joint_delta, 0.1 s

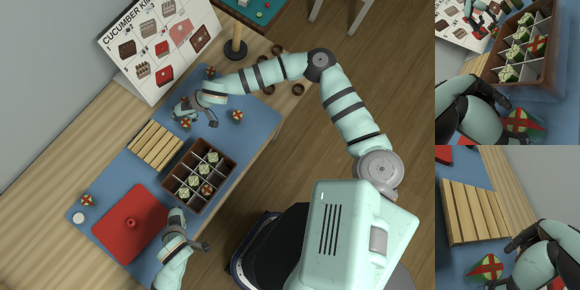R joints 99 56 -90 88 -109 45 -167, 634 -115 84, 0 0 -100, 81 58 0, 28, tips 12 11 104, 12 67 106, 5 37 62. L joints 45 59 -31 133 82 -89 54, 443 146 74, 0 0 -100, -76 65 0, 23, tips 13 -14 104, 13 -64 105, 5 -37 62. Torso joints 169. Base. Camera 300 165 1105, 18 -26 -95, -80 -60 1

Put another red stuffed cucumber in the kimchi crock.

R500500500500500500500501t500500500i500500500m500500500 L489495497497485507492494t500496500i500505500m500500500 B500500500
